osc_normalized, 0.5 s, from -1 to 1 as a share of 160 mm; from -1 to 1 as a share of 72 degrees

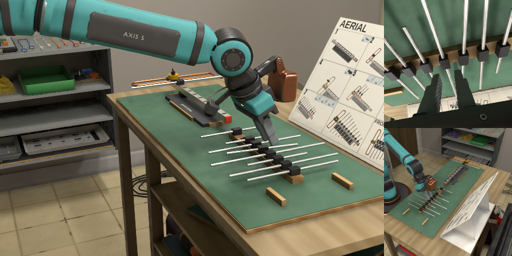R 751 -185 74, 44 -2 -90, 5 100 0, 21. Base. Camera 145 -1099 502, 39 85 -35, 91 -42 -3

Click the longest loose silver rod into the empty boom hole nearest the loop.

[-0.005, -0.007, -0.170, 0.000, 0.000, 0.000, 0.62, 0.000, 0.000, 0.000]
